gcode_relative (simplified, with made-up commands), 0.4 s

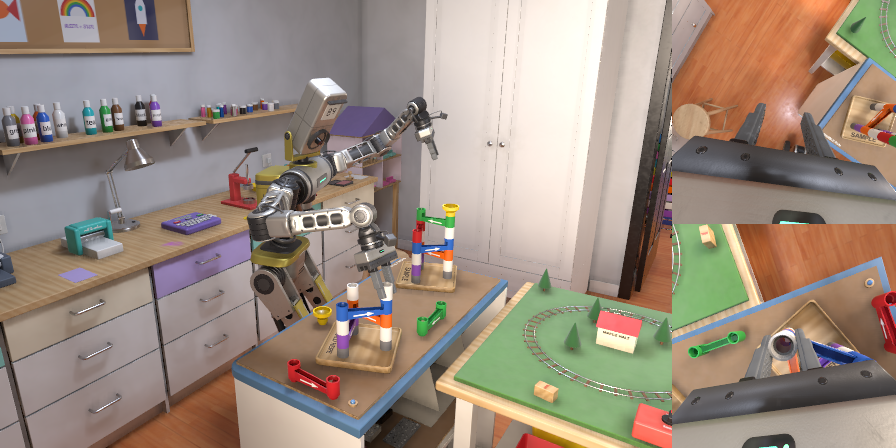R 464 -559 189, 34 -17 -92, -46 -89 0, 31. L 481 338 382, 36 10 -93, 5 -99 -9, 50. Base. Camera 699 -1779 780, -28 91 -31, 96 28 -2

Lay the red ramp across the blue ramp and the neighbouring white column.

T1 G91 G1 X0.0 Y-0.1 Z6.2 A0.0 B-0.2 C0.0 S50.1
